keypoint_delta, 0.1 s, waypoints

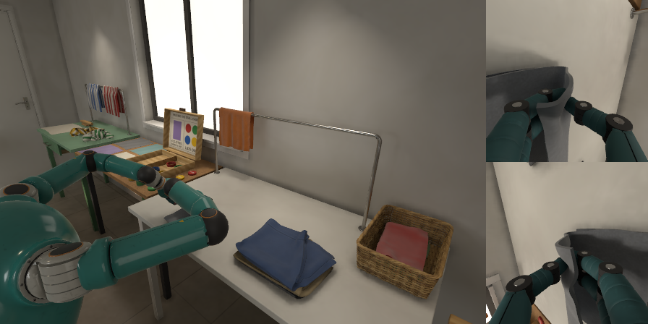R -143 597 963, 44 73 52, -48 68 -55, 0, tips 0 -7 146, 12 3 146, -12 4 148. L -287 605 1096, 43 73 53, 48 -68 55, 0, tips 0 4 141, 12 -7 144, -12 -6 144. Base. Camera 695, 0 36 93, 100 0 0

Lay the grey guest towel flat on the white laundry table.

R492512492500504497495509491t500534477i500474485m500472483 L493511492497506496496505495t500480487i500518490m500518490 B500500500
